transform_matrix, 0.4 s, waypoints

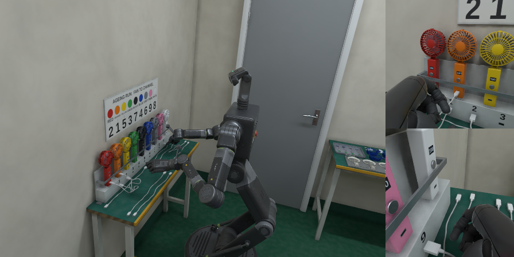R 577 -324 44, 59 -1 -80, -2 -100 0, 12, tips 17 28 106, 18 66 108, 7 44 74, -10 40 66, -21 39 59. L 442 240 160, 65 -34 -68, -69 -64 -34, 9, tips 18 -29 106, 18 -64 108, 6 -43 74, -10 -40 66, -22 -39 60. Base. Camera -194 1559 1023, 27 -88 -38, -95 -32 7
right matrix: 0.804 -0.017 0.595 0.577 -0.013 -1.000 -0.012 -0.324 0.595 0.002 -0.804 0.044; gripper: 0.012; thumb: 0.017 0.028 0.106; index: 0.018 0.066 0.108; middle: 0.007 0.044 0.074; ring: -0.010 0.040 0.066; little: -0.021 0.039 0.059
left matrix: 0.319 -0.691 0.648 0.442 -0.688 -0.639 -0.343 0.240 0.652 -0.337 -0.679 0.160; gripper: 0.009; thumb: 0.018 -0.029 0.106; index: 0.018 -0.064 0.108; middle: 0.006 -0.043 0.074; ring: -0.010 -0.040 0.066; little: -0.022 -0.039 0.060
base: 0.000 0.000 0.000

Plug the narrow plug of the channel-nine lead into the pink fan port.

right matrix: 0.734 0.421 0.532 0.497 0.367 -0.906 0.210 -0.311 0.571 0.041 -0.820 0.090; index: 0.017 0.067 0.108; ring: -0.010 0.040 0.065; little: -0.021 0.039 0.060
left matrix: 0.180 -0.937 0.298 0.465 -0.884 -0.287 -0.369 0.152 0.432 -0.197 -0.880 0.131; middle: 0.006 -0.044 0.074
